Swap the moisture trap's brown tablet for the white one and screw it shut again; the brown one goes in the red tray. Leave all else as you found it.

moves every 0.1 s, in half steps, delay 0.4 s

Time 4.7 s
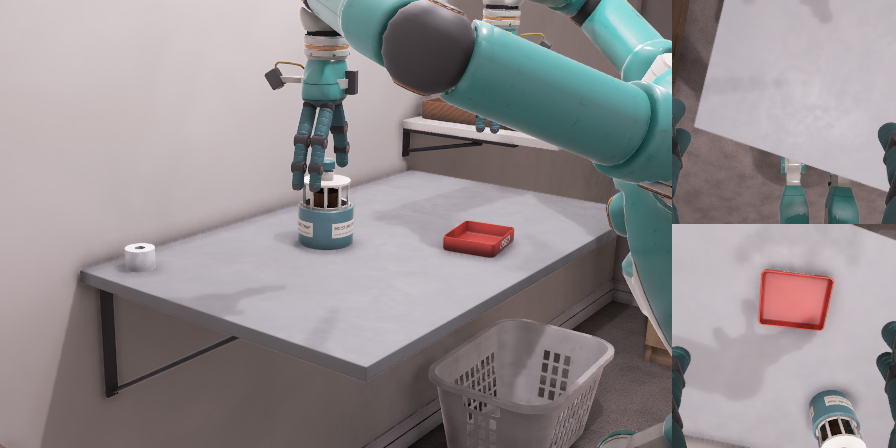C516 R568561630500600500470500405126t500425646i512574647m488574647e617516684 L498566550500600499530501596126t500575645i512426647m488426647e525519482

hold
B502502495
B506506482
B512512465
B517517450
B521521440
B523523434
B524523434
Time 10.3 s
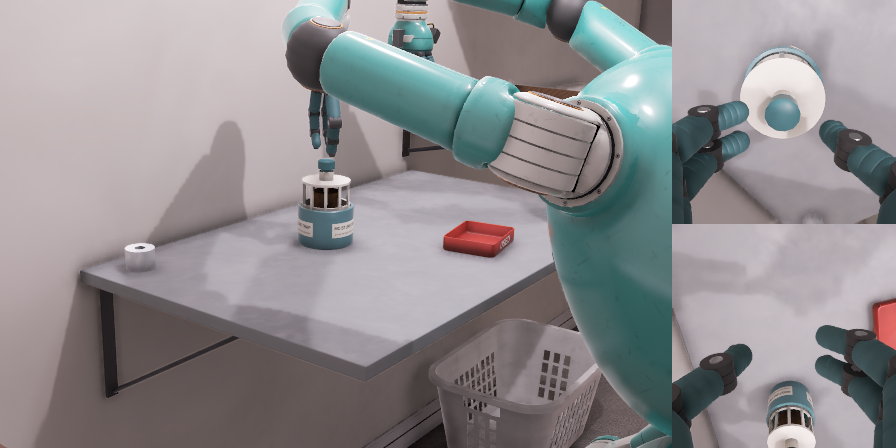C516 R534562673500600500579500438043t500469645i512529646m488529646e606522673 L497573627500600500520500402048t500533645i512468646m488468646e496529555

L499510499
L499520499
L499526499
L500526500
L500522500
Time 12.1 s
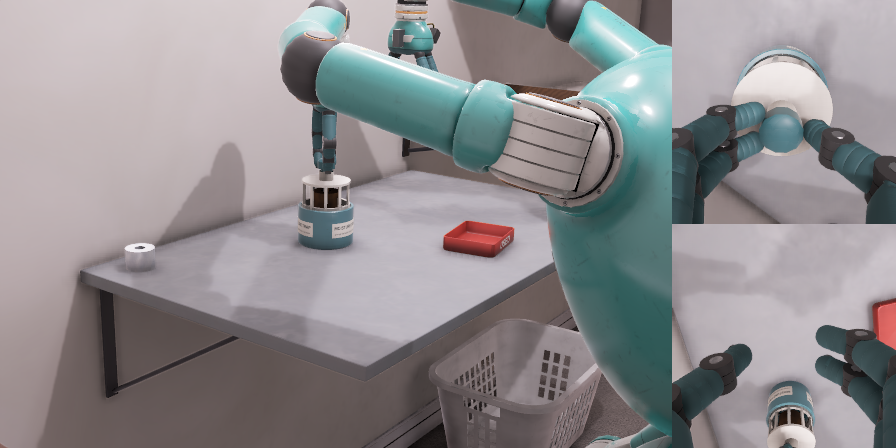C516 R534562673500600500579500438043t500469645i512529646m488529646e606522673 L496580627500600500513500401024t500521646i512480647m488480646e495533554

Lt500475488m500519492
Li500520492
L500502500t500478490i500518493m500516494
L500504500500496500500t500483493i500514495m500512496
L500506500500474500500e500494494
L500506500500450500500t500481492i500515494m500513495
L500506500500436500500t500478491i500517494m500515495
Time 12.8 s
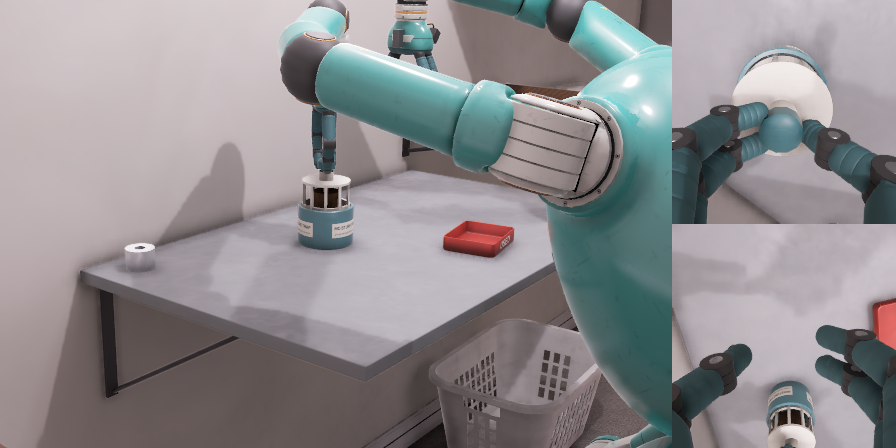C516 R534562673500600500579500438043t500469645i512529646m488529646e606522673 L496581627500600500513500401019t500518645i512482646m488483646e495533554

L500506500500438500500t500476489i500519493m500517494
L500506500499460499500t500475488i500520492m500518493
hold
L500506500499496501500
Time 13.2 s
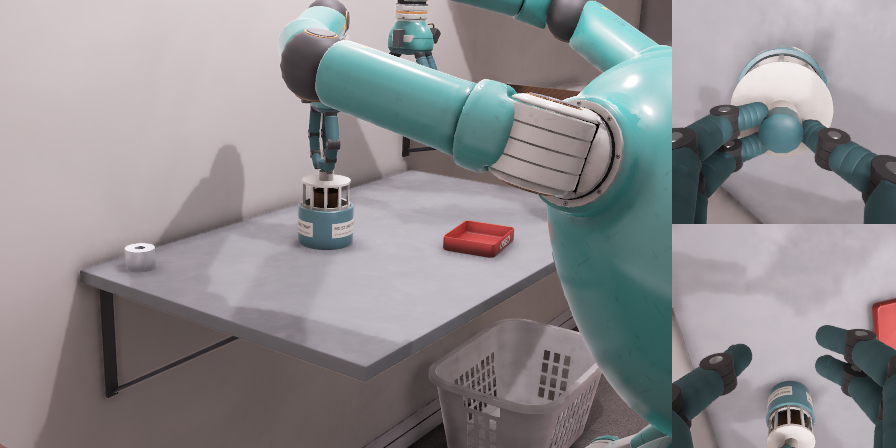C516 R534562673500600500579500438043t500469645i512529646m488529646e606522673 L496581627500600500531500405019t500519645i512482646m488483646e495532553

hold
hold
L500506500499472499500
L500504500499442499500
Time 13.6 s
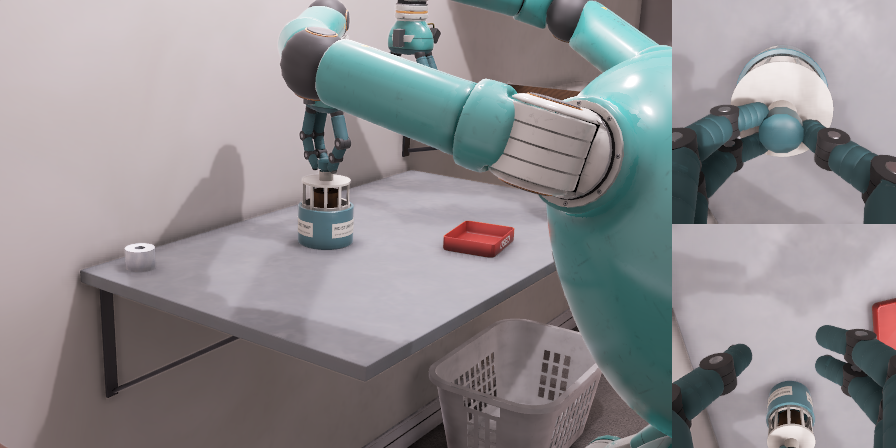C516 R534562673500600500579500438043t500469645i512529646m488529646e606522673 L496581627501600500557500418019t500518645i512482646m488483646e495532553

L501504501499416499500
L500504503499398499500
L499504501499390499500
L499504501500388500500
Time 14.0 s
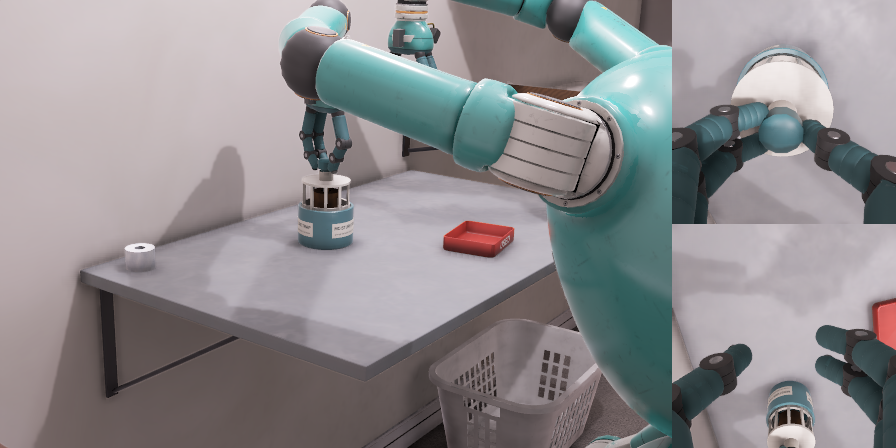C516 R534562673500600500579500438043t500469645i512529646m488529646e606522673 L496581627500600500564500423019t500518645i512482646m488483646e495532553

L499504501499388501500e503490500
L499504501499388499500
L497504500499386499500
L497504500499386499500
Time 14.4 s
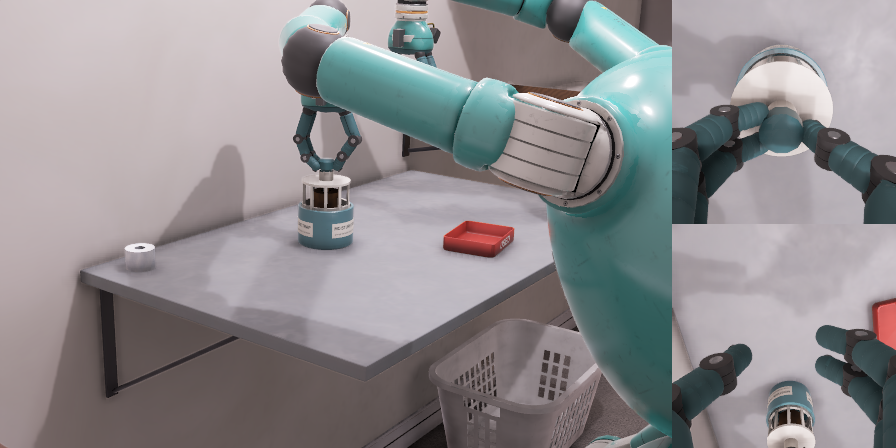C516 R534562673500600500579500438043t500469645i512529646m488529646e606522673 L497581627500600500598500481019t500518645i512482646m488483646e495531553

L497504500499388499500e504486501
L497504500499388499500
L496504499500388500500
L497504497500388500500
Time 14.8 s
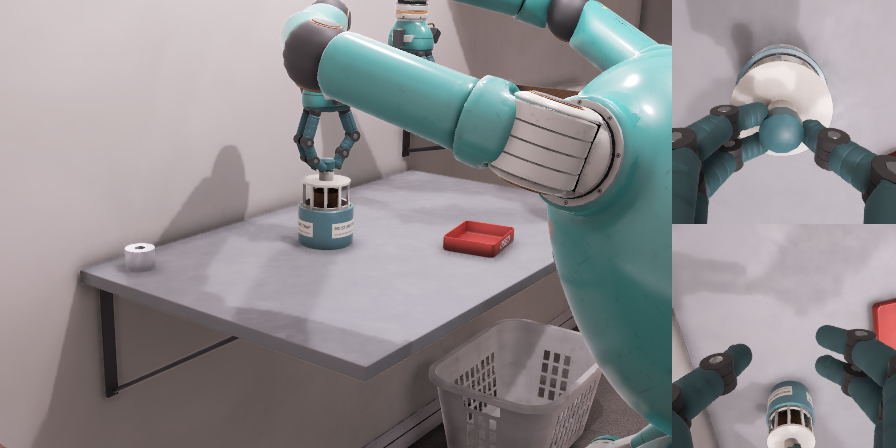C516 R534562673500600500579500438043t500469645i512529646m488529646e606522673 L497581627500600500580500559019t500518645i512482646m488483646e495529553

L497504497499388499500
L497504497499388499500
L497504497499388499500
L497504497499388499500
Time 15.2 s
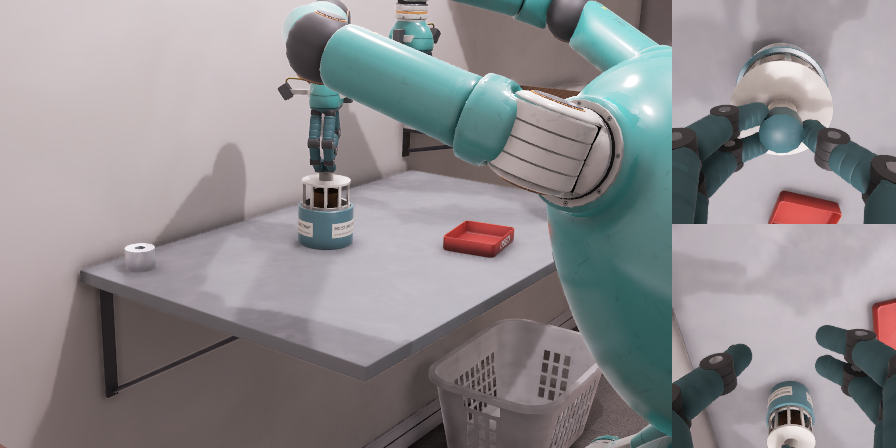C516 R534562673500600500579500438043t500469645i512529646m488529646e606522673 L497581628500600500511500599019t500518645i512482646m488483646e496526553

L498504496497388500500
L498504496497388500500e507482498
L498504496500388500500
L500504497500388500500
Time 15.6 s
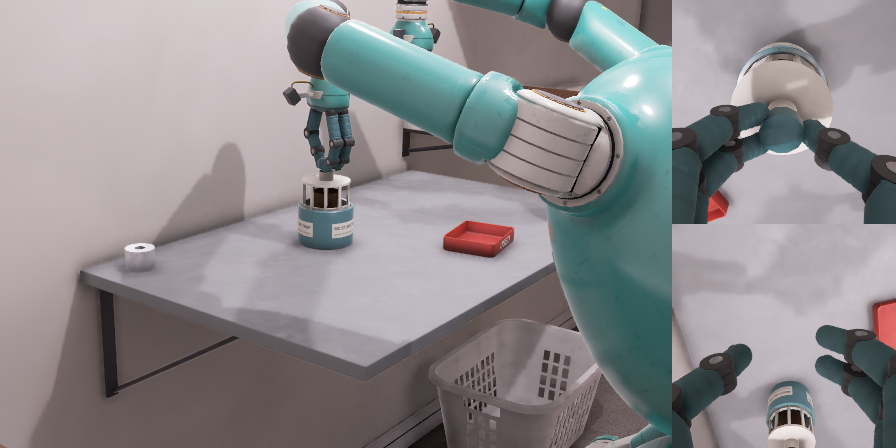C516 R534562673500600500579500438043t500469645i512529646m488529646e606522673 L496581628500600501435500576019t500518645i512482646m488484646e497525553

R500500500 L500504497499388499500
L500504497499388499500
L501504496499388499500
L500504497499390499500
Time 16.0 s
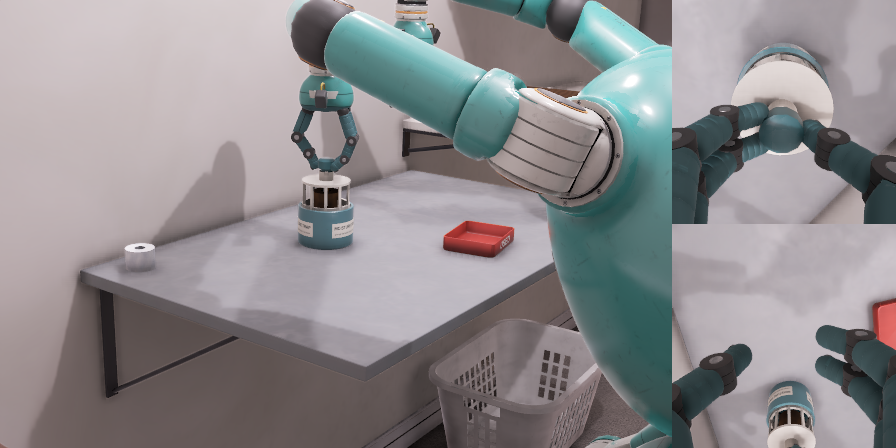C516 R534562673500600500579500438043t500469645i512529646m488529646e606522673 L496581628500600500400500504019t500518645i512482646m488483646e498521553

L501504499499406499500
L501504499500428500500
L501504499500460500500
hold
